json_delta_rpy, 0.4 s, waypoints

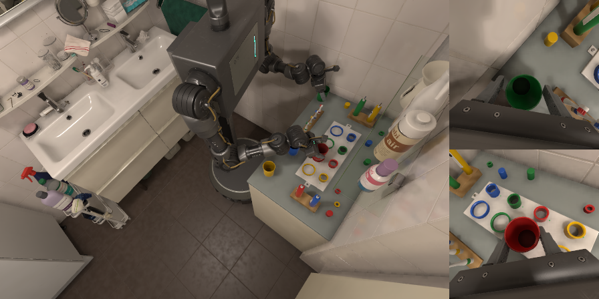R 500 -12 73, 54 31 -78, 51 -86 1, 56. L 407 355 57, 38 11 -92, 28 -96 0, 80. Base. Camera 470 -590 1093, -34 34 -88, 87 47 -16

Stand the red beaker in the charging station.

{"right": {"position": {"x": -1.2, "y": 0.7, "z": -8.1}, "grip": 0.48}, "left": {"position": {"x": -0.4, "y": 0.4, "z": 0.0}}, "base": {"forward": -0.2, "left": 0.0, "turn_left": 0.0}}
